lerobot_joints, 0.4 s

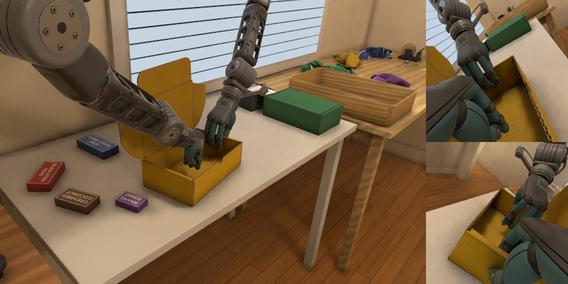R joints 48 33 -135 102 -34 -14 65, 111 -60 787, 0 9 -100, -14 99 9, 4, tips 16 43 122, 21 62 125, 4 62 125, -13 63 122. L joints -11 48 -73 102 -30 -7 37, 90 79 786, 5 -17 -98, -31 93 -18, 0, tips 14 -49 117, 24 -47 125, 4 -48 124, -12 -50 122. Torso joints 636. Base. Camera -450 680 1271, 56 -69 -46, -77 -64 4
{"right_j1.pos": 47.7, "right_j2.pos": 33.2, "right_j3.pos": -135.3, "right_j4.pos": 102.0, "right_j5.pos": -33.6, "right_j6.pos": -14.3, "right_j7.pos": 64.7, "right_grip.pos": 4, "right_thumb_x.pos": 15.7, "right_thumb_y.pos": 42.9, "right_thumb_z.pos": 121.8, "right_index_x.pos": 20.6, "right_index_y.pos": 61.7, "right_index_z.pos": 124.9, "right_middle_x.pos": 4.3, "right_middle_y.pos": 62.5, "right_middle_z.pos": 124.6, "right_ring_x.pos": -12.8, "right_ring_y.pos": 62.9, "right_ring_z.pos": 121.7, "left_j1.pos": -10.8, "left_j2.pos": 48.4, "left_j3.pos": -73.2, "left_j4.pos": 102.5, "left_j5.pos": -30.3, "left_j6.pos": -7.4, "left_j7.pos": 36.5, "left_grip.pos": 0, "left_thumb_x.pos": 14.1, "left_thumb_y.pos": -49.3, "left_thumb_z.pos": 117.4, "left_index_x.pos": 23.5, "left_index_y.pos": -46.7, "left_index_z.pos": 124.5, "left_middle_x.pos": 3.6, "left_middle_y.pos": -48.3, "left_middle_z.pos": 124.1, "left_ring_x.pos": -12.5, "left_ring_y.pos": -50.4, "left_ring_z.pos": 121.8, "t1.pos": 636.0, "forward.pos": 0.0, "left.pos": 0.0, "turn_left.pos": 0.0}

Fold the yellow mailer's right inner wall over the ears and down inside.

{"right_j1.pos": 50.8, "right_j2.pos": 29.7, "right_j3.pos": -139.1, "right_j4.pos": 102.7, "right_j5.pos": -27.9, "right_j6.pos": -17.9, "right_j7.pos": 63.4, "right_grip.pos": 0, "right_thumb_x.pos": 18.2, "right_thumb_y.pos": 60.1, "right_thumb_z.pos": 113.8, "right_index_x.pos": 20.1, "right_index_y.pos": 49.6, "right_index_z.pos": 120.9, "right_middle_x.pos": 4.3, "right_middle_y.pos": 58.4, "right_middle_z.pos": 123.5, "right_ring_x.pos": -12.8, "right_ring_y.pos": 61.8, "right_ring_z.pos": 121.6, "left_j1.pos": -23.7, "left_j2.pos": 47.6, "left_j3.pos": -65.8, "left_j4.pos": 113.9, "left_j5.pos": -38.8, "left_j6.pos": -21.2, "left_j7.pos": 39.3, "left_grip.pos": 0, "left_thumb_x.pos": 10.6, "left_thumb_y.pos": -41.4, "left_thumb_z.pos": 119.5, "left_index_x.pos": 26.2, "left_index_y.pos": -51.7, "left_index_z.pos": 126.3, "left_middle_x.pos": 3.5, "left_middle_y.pos": -49.5, "left_middle_z.pos": 125.0, "left_ring_x.pos": -12.5, "left_ring_y.pos": -50.5, "left_ring_z.pos": 121.8, "t1.pos": 635.4, "forward.pos": 0.0, "left.pos": 0.0, "turn_left.pos": 0.0}
